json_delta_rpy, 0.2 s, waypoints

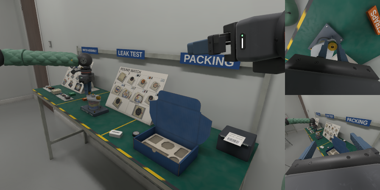R 581 -452 436, 58 81 -11, 81 -56 15, 110. L 759 409 118, 0 0 -100, 88 48 0, 28. Base. Camera 255 -556 438, 69 65 -31, 69 -73 1

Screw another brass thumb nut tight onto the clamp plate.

{"right": {"position": {"x": -0.1, "y": -0.1, "z": 0.0}, "rotation": {"roll": 0.0, "pitch": -0.1, "yaw": 0.0}}, "left": {"position": {"x": 0.0, "y": -0.2, "z": 0.2}, "rotation": {"roll": 0.1, "pitch": -0.1, "yaw": -22.9}, "grip": 0.13}, "base": {"forward": 0.0, "left": -0.6, "turn_left": 0.0}}
